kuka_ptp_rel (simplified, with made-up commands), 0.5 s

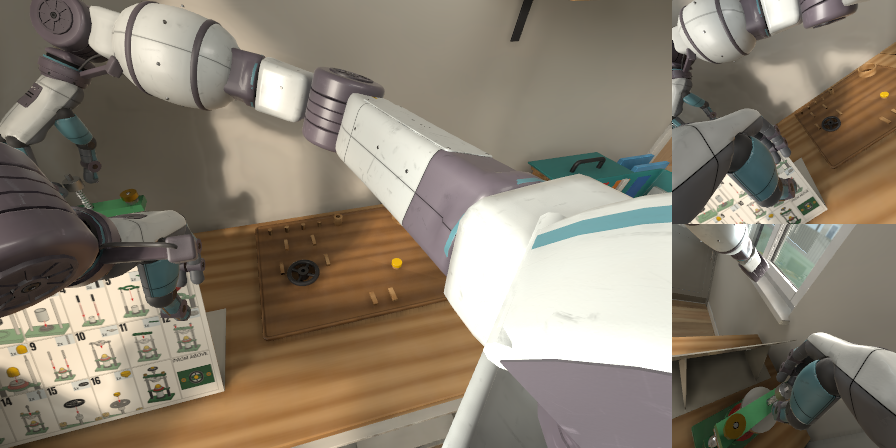R joints 110 35 -70 70 111 -81 -57, 842 -136 335, 3 4 -100, -1 100 4, 32, tips 21 32 153, 34 84 154, 9 84 154. L joints 96 21 -66 132 54 -96 57, 498 -134 295, 0 0 -100, -76 65 0, 36, tips 22 -30 153, 33 -86 155, 9 -86 154. Torso joints 454. Base. Head -52 42. Camera 180 -67 638, 46 -59 -66, -79 -62 0

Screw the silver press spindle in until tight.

R: PTP_REL {A1 1.59, A2 -10.02, A3 1.02, A4 -16.59, A5 1.72, A6 -22.05, A7 -32.35}
R: GRIP(19.2)
R: SET_thumb({thumb_x 0.7, thumb_y 5.5, thumb_z 0.0})
R: SET_index({index_x 0.0, index_y -7.1, index_z 0.0})
R: SET_middle({middle_x 0.0, middle_y -7.4, middle_z 0.0})
L: PTP_REL {A1 -0.12, A2 -0.26, A3 -0.30, A4 -0.11, A5 -0.25, A6 -0.05, A7 0.13}
L: GRIP(35.5)
SET_torso({t1 1.5})
